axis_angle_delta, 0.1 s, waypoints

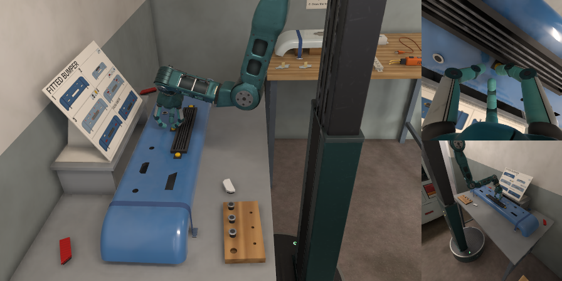R 430 -167 137, 13 -9 -99, 5 100 -8, 24, tips 0 -22 153, 15 9 149, -19 11 152. Base. Camera 169 988 845, 8 -82 -56, -100 -6 -6

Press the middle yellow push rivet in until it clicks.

position: 0.4 -0.2 -0.6; rotation: 0.59 0.78 -0.20 0.4; gripper: 4.1; thumb: 0.0 -0.6 0.0; index: 1.6 1.0 0.8; middle: -0.5 0.2 0.0
base: 0.0 0.0 0.0
